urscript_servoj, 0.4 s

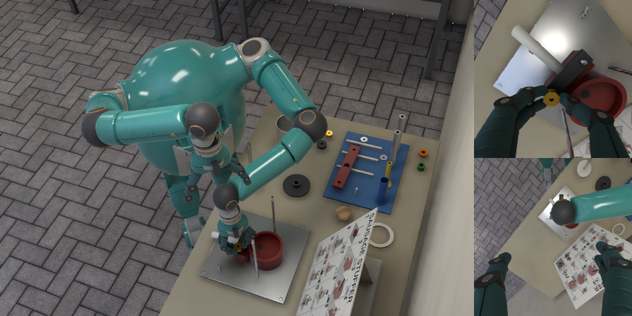R joints 134 40 -83 58 119 -109 -39, 501 -66 451, 0 0 -100, 0 100 0, 126, tips 0 -75 146, 12 74 147, -12 74 147. L joints 101 29 -86 90 -93 78 166, 454 -28 79, 7 2 -100, 12 99 3, 16, tips 0 17 145, 12 -17 147, -12 -16 147. Torso joints 465. Base. Camera 1247 -220 1463, -61 18 -77, 38 92 -10
servoj([2.3443, 0.7055, -1.4404, 1.0186, 2.0797, -1.9068, -0.6804]) # right
rq_move(0) # right
set_thumb([0.000, -0.075, 0.146]) # right
set_index([0.012, 0.074, 0.147]) # right
set_middle([-0.012, 0.074, 0.147]) # right
servoj([1.7580, 0.4975, -1.4931, 1.5695, -1.6303, 1.3673, 2.8948]) # left
rq_move(223) # left
set_thumb([0.000, 0.017, 0.145]) # left
set_index([0.012, -0.017, 0.147]) # left
set_middle([-0.012, -0.016, 0.147]) # left
set_torso([0.465])
set_base([0.000, 0.000, 0.0000])

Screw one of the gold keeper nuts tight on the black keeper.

servoj([2.3438, 0.7049, -1.4408, 1.0177, 2.0795, -1.9067, -0.6809]) # right
servoj([1.7613, 0.4949, -1.4951, 1.5567, -1.6212, 1.3643, 2.3426]) # left
rq_move(255) # left
set_thumb([0.000, 0.008, 0.142]) # left
set_index([0.012, -0.008, 0.144]) # left
set_middle([-0.012, -0.008, 0.144]) # left
set_base([0.000, 0.000, -0.0001])
